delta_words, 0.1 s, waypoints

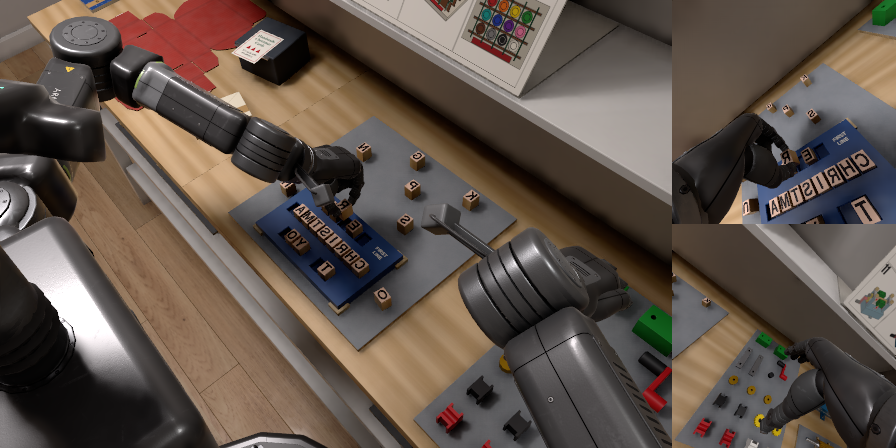R 166 580 300, 0 100 0, 78 0 63, 96, tips 15 -12 123, 21 106 124, 4 106 125, -13 107 122, -28 104 102. L -69 754 616, 0 100 0, -77 0 -64, 8, tips 15 -30 125, 15 -62 126, 6 -45 63, -10 -43 55, -22 -42 51. Base. Camera 1612, -9 79 61, 99 11 0

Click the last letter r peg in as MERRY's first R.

R right 0 L down 4 tipaway 0 close 8t501490497i502510497m500500500r500500500l501501501 B500500500
